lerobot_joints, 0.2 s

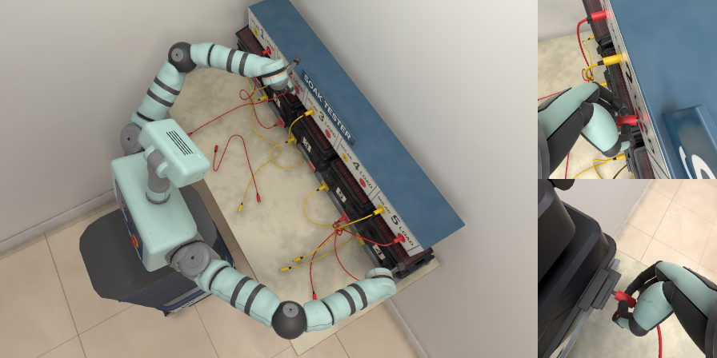R joints 118 89 -117 69 -87 72 -98, 617 -520 52, 34 53 -78, -6 -82 -58, 2, tips 15 28 89, 16 46 91, 5 38 52. L joints 139 55 -101 79 -110 100 -46, 669 146 240, 57 -42 -71, 12 -81 57, 0, tips 7 -31 90, 15 -48 92, 5 -38 52. Torso joints 109. Base. Camera 207 -456 1265, 20 32 -93, 87 -49 2
{"right_j1.pos": 117.6, "right_j2.pos": 89.4, "right_j3.pos": -117.3, "right_j4.pos": 69.4, "right_j5.pos": -87.0, "right_j6.pos": 71.6, "right_j7.pos": -98.0, "right_grip.pos": 2, "right_thumb_x.pos": 15.5, "right_thumb_y.pos": 27.7, "right_thumb_z.pos": 89.3, "right_index_x.pos": 15.6, "right_index_y.pos": 46.2, "right_index_z.pos": 91.1, "right_middle_x.pos": 5.5, "right_middle_y.pos": 38.0, "right_middle_z.pos": 52.5, "left_j1.pos": 139.2, "left_j2.pos": 55.3, "left_j3.pos": -100.9, "left_j4.pos": 78.9, "left_j5.pos": -110.1, "left_j6.pos": 100.4, "left_j7.pos": -45.7, "left_grip.pos": 0, "left_thumb_x.pos": 7.3, "left_thumb_y.pos": -31.1, "left_thumb_z.pos": 89.6, "left_index_x.pos": 15.2, "left_index_y.pos": -47.9, "left_index_z.pos": 92.4, "left_middle_x.pos": 5.4, "left_middle_y.pos": -38.3, "left_middle_z.pos": 52.5, "t1.pos": 109.3, "forward.pos": 0.0, "left.pos": 0.0, "turn_left.pos": 0.0}

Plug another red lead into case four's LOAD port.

{"right_j1.pos": 117.1, "right_j2.pos": 88.8, "right_j3.pos": -117.2, "right_j4.pos": 68.5, "right_j5.pos": -86.5, "right_j6.pos": 71.5, "right_j7.pos": -98.4, "right_grip.pos": 0, "right_thumb_x.pos": 18.9, "right_thumb_y.pos": 48.5, "right_thumb_z.pos": 76.9, "right_index_x.pos": 20.7, "right_index_y.pos": 25.9, "right_index_z.pos": 74.5, "right_middle_x.pos": 5.5, "right_middle_y.pos": 38.0, "right_middle_z.pos": 52.6, "left_j1.pos": 139.0, "left_j2.pos": 53.8, "left_j3.pos": -100.8, "left_j4.pos": 76.8, "left_j5.pos": -110.0, "left_j6.pos": 100.1, "left_j7.pos": -46.4, "left_grip.pos": 0, "left_thumb_x.pos": 18.3, "left_thumb_y.pos": -54.6, "left_thumb_z.pos": 72.7, "left_index_x.pos": 21.7, "left_index_y.pos": -23.3, "left_index_z.pos": 72.0, "left_middle_x.pos": 5.4, "left_middle_y.pos": -38.2, "left_middle_z.pos": 52.6, "t1.pos": 109.5, "forward.pos": 0.1, "left.pos": 0.0, "turn_left.pos": 0.0}
